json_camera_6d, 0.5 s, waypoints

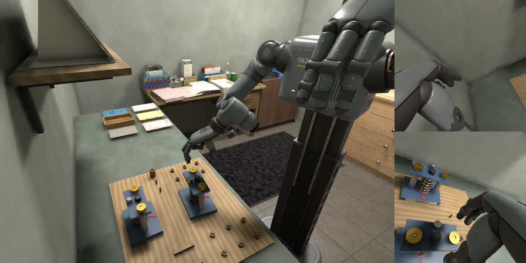R 9 103 786, -2 88 47, -99 -7 10, 65, tips 17 6 123, 27 87 124, 6 88 125, -13 40 67. L 190 -62 303, -1 87 49, 76 -31 58, 96, tips 17 13 122, 29 -106 123, 6 -107 125, -18 -107 121. Base. Camera 674, 1 -88 -48
{"right": {"position": [0.009, 0.103, 0.786], "rotation": [-0.120, 0.462, -0.879, -0.993, -0.072, 0.098], "gripper": 0.065, "thumb": [0.017, 0.006, 0.123], "index": [0.027, 0.087, 0.124], "middle": [0.006, 0.088, 0.125], "ring": [-0.013, 0.040, 0.067]}, "left": {"position": [0.190, -0.062, 0.303], "rotation": [-0.653, -0.373, 0.659, 0.757, -0.310, 0.575], "gripper": 0.096, "thumb": [0.017, 0.013, 0.122], "index": [0.029, -0.106, 0.123], "middle": [0.006, -0.107, 0.125], "ring": [-0.018, -0.107, 0.121]}, "base": [0.000, 0.000, 0.000]}

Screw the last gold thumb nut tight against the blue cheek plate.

{"right": {"position": [-0.008, 0.033, 0.863], "rotation": [0.075, 0.468, -0.881, -0.997, 0.015, -0.077], "gripper": 0.065, "thumb": [0.017, 0.006, 0.123], "index": [0.027, 0.088, 0.125], "middle": [0.006, 0.087, 0.125], "ring": [-0.013, 0.040, 0.067]}, "left": {"position": [0.190, -0.063, 0.304], "rotation": [-0.651, -0.372, 0.662, 0.759, -0.308, 0.573], "gripper": 0.096, "thumb": [0.017, 0.013, 0.122], "index": [0.029, -0.106, 0.123], "middle": [0.006, -0.107, 0.125], "ring": [-0.018, -0.107, 0.121]}, "base": [0.000, 0.000, 0.000]}
